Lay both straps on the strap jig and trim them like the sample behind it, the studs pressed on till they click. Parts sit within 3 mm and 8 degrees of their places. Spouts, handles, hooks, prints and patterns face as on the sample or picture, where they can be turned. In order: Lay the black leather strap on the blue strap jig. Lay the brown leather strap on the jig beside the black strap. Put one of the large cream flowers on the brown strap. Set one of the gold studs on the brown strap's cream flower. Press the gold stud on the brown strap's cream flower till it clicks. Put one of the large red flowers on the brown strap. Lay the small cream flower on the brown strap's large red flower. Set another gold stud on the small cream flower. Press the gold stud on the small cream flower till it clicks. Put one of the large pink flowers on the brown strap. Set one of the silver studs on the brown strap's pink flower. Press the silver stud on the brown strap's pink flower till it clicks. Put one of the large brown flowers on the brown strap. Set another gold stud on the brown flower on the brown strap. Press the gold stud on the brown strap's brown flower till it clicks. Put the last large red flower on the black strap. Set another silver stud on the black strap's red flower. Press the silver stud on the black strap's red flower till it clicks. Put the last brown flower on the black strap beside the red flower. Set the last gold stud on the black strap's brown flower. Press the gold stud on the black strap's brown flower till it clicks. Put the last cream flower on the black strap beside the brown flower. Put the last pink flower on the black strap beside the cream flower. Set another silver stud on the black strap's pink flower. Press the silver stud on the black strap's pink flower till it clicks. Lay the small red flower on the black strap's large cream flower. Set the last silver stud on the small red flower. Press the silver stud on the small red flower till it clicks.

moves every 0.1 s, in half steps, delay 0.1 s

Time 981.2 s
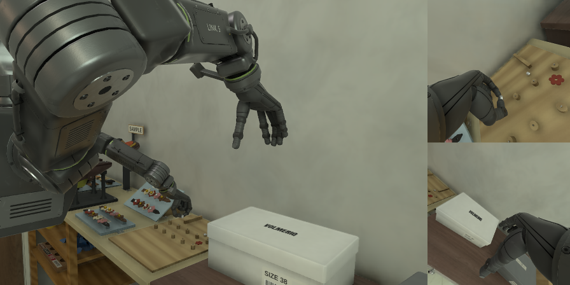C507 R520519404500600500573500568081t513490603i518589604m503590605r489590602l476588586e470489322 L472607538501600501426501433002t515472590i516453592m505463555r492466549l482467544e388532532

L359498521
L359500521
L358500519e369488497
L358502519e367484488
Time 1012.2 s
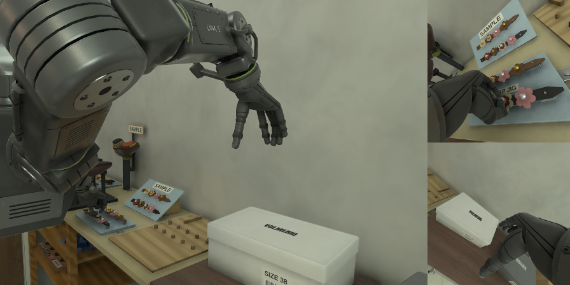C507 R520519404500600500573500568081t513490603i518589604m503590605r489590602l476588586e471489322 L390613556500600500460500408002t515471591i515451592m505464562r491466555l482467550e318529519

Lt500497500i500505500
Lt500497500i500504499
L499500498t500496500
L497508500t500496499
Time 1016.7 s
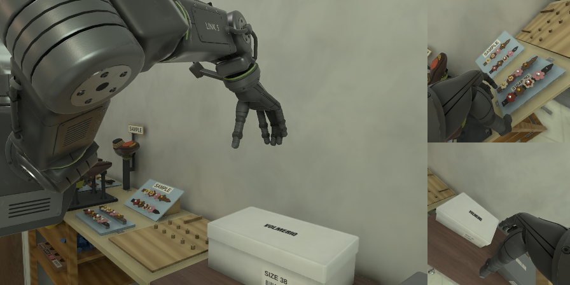C507 R520519404500600500573500568081t513490603i518589604m503590605r489590602l476588586e470489322 L368586557500600500426500433041t512497597i513425598m506463562r492467555l482467550e297522494

hold
hold
hold
hold
hold
L500500500
done
